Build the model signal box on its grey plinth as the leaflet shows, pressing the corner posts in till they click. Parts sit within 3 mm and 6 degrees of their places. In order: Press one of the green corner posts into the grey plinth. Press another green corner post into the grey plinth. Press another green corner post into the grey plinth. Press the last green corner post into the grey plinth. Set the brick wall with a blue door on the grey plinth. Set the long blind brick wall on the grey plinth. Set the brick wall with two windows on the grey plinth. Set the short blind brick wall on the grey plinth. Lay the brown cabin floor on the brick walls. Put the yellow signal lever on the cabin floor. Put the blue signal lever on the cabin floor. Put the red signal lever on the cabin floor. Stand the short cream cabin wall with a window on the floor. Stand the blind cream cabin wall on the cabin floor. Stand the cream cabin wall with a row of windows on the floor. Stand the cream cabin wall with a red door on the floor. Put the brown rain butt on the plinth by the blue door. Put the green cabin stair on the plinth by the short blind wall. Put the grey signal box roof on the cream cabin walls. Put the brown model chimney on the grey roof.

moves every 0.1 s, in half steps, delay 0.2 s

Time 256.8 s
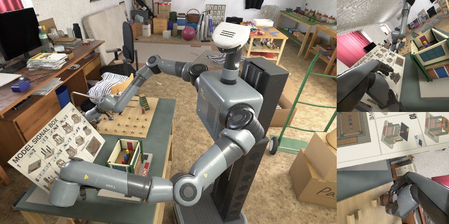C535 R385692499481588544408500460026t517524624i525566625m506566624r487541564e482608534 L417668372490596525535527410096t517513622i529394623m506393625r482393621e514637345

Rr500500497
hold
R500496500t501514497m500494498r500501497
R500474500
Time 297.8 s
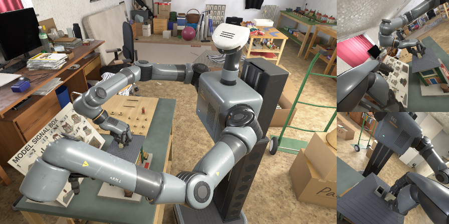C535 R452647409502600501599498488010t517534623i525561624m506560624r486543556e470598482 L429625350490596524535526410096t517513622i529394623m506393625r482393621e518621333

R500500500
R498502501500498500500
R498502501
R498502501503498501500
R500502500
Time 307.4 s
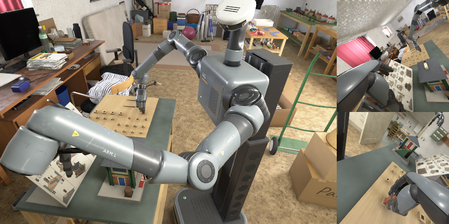C535 R459693543500600500489500401011t517534623i525562624m506561624r487540565e514580558 L429605350490596524535526410096t517513622i529394623m506393625r482393621e518601333

R500486500r500500497
R500482500r500500497
R500482500r500500497
R500486500
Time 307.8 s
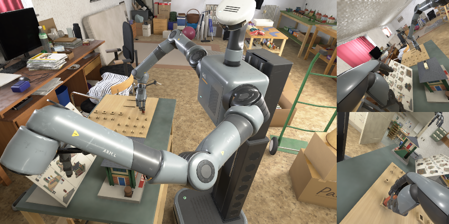C535 R459691543500600500489500401011t516534623i525562624m506561624r487540561e515578558 L429605350490596524535526410096t517513622i529394623m506393625r482393621e518601333

R500494500r500501497
hold
hold
R500480496t502516495r500501499
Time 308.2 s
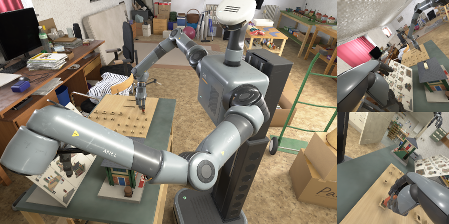C535 R459689543500600499489500401011t516534623i525562624m506561624r487541558e516577558 L429605350490596524535526410096t517513622i529394623m506393625r482393621e518601333

R499458485
R499444458
R498440430
R496444414499500498500
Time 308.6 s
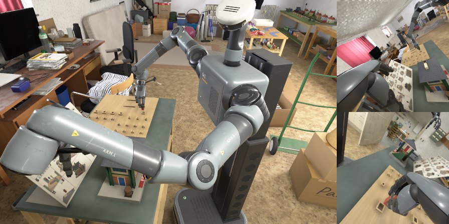C535 R459682538500600499489499401011t516534623i525561624m506561624r487542557e520573559 L429605350490596524535526410096t517513622i529394623m506393625r482393621e518601333

R496448410
R496452408
R497454405
R496456403497498499500
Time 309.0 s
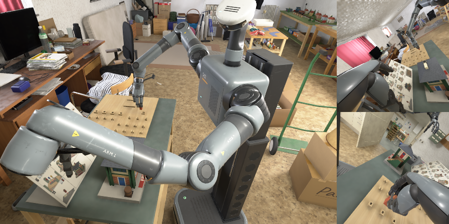C535 R458670519501600499489500401011t516534623i525561624m506561624r487542557e524568559 L429605350490596524535526410096t517513622i529394623m506393625r482393621e518601333

R496458403
R495460401
R495460401
R498460403
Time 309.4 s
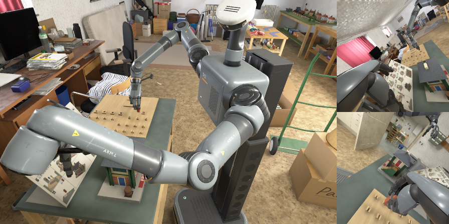C535 R457661497502600499489499401011t516534623i525561624m506561624r487542557e522568558 L429605350490596524535526410096t517513622i529394623m506393625r482393621e518601333

R496462403
R495464401497500499500
R497464401e451512482
R497466401
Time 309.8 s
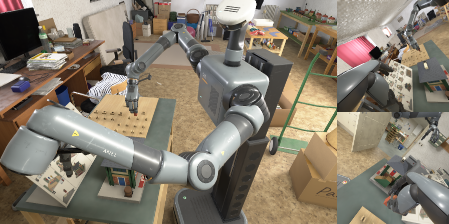C535 R456652475502600498490499401011t516534623i525561624m506561624r487542557e514571556 L429605350490596524535526410096t517513622i529394623m506393625r482393621e518601333

R495466400
R497468399
R497468399
R497472399497502499500e435510452
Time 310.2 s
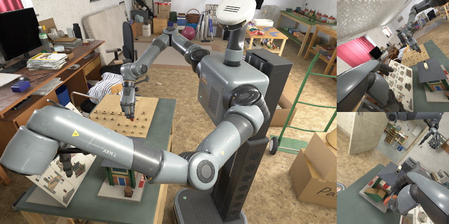C535 R455645453502600498490498401011t516534623i525561624m506561624r487542557e501574550 L429605350490596524535526410096t517513622i529394623m506393625r482393621e518601333

R495474400
R497478399498500501500
R497484405
R497496429
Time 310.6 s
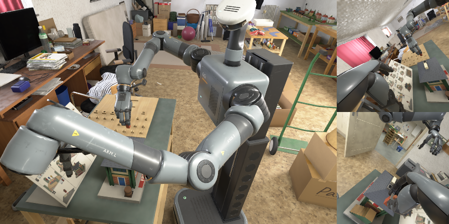C535 R454639431503600498489498401011t516534623i525561624m506561624r487542557e486577537 L429605350490596524535526410096t517513622i529394623m506393625r482393621e518601333

R498506454
R501506478
R500502496
hold
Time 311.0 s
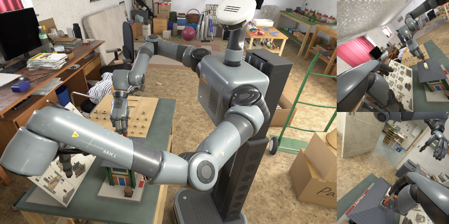C535 R454639419503600498489498401011t516534623i525561624m506561624r487542557e480580529 L429605349490596524535526410096t517513622i529394623m506393625r482393621e518601333

hold
hold
hold
R500504500499500503500
R502506499497500503500
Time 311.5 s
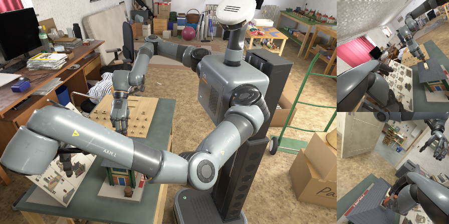C535 R454639419503600497489497401011t516534623i525561624m506561624r487542557e480580529 L429605350490596524535526410096t517513622i529394623m506393625r482393621e518601333

R503508501497500503500i499490497r500501499
R501508502498500505500
R500512500
R500516500
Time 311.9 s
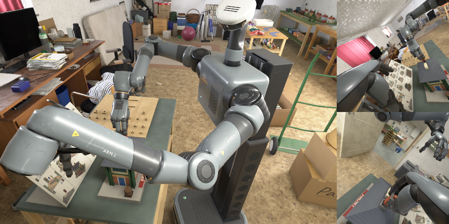C535 R454641419500600495489495401011t516534623i525561624m506561624r486543556e480581530 L429605350490596524535526410096t517513622i529394623m506393625r482393621e518601333

R500518500
R500518500e499500498
hold
R500502500
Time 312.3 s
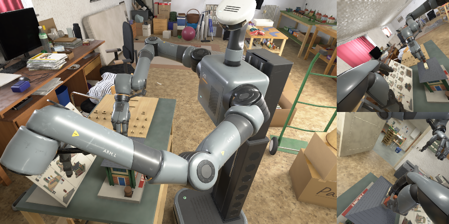C535 R454645419499600495489495401011t516534623i525561624m506561624r486543556e480582530 L429605350490596524535526410096t517513622i529394623m506393625r482393621e518601333

hold
hold
Rt502512497i499493498m500494498
Rt501504499i500498499m500498499
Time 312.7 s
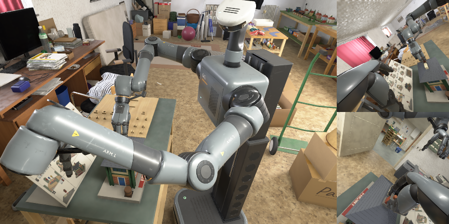C535 R454645419499600495489495401012t517533623i525561625m506561624r486543556e480582529 L429605350490596524535526410096t517513622i529394623m506393625r482393621e517601333

Rt500499500i500501500m500501500
Rt500499500i500501500
Rt500499500i500502500m500502500
Rt500498500i500502500m500502500
Rt500495500i501505500m500506500r500499502
Rt500494500m500505500r500498506
Rr500497506
Rr500498506
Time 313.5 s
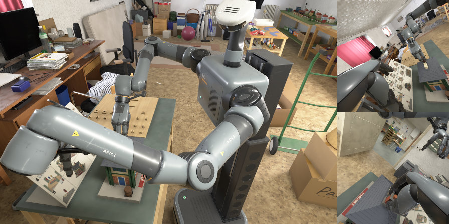C535 R454645419499600495489495401021t516529623i525566625m506566624r486543557e480582529 L429605350490596524535526410096t517513622i529394623m506393625r482393621e517601333

Rr500499505
hold
hold
R500474500r500500501
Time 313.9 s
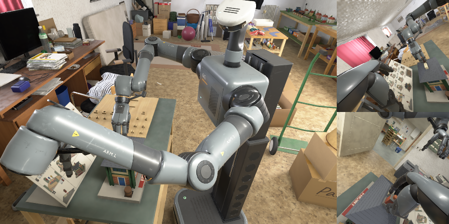C535 R454645419499600495489495401026t516526623i525568625m506568624r487540565e480582529 L429605350490596524535526410096t517513622i529394623m506393625r482393621e517601333

R501450502t500497500i500503500m500503500
R503442508t500491500i501509500m500509500
R504442516t500486500i501514500m500514500
R505430530t500486500i501513500m500513500
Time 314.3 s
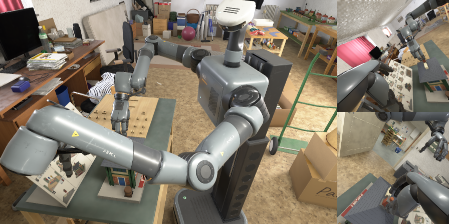C535 R454639419499600495489495401030t516524623i526570625m506570624r487540566e481578531 L429605350490596524535526410096t517513622i529394623m506393625r482393621e517601333

R507420542
R506428540e529466527
R504448528e522474520
R501474515e512486508
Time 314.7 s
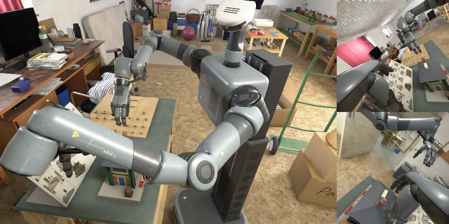C535 R455623426499600495489494401059t516509623i527584625m506584624r487540566e488572537 L429605350490596524535526410096t517513622i529394623m506393625r482393621e518601333

hold
R499500498
hold
hold
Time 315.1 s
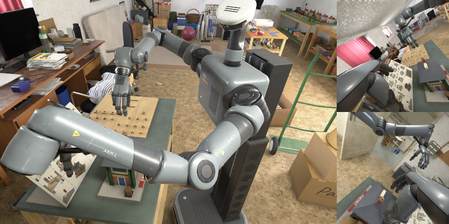C535 R455618429499600495489495401060t516508623i527584625m506585624r487540566e489570538 L429605350490596524535526410096t517513622i529394623m506393625r482393621e518601333

hold
hold
hold
hold
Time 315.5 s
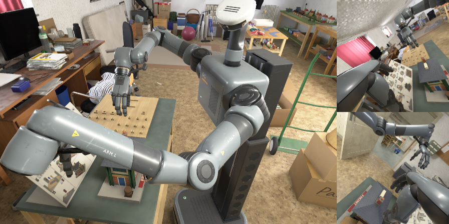C535 R455618429499600495489495401060t516508623i527584625m506585624r487540566e489570538 L429605350490596524535526410096t517513622i529394623m506393625r482393621e518601333

hold
hold
hold
hold
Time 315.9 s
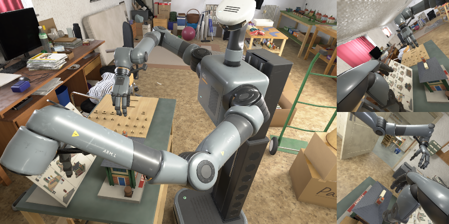C535 R455618429499600495489495401060t516508623i527584625m506585624r487540566e489570538 L429605350490596524535526410096t517513622i529394623m506393625r482393621e518601333

hold
hold
hold
hold
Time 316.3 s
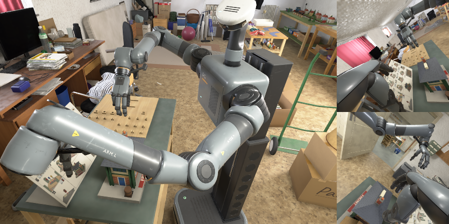C535 R455618429499600495489495401060t516508623i527584625m506585624r487540566e489570538 L429605350490596524535526410096t517513622i529394623m506393625r482393621e518601333

done
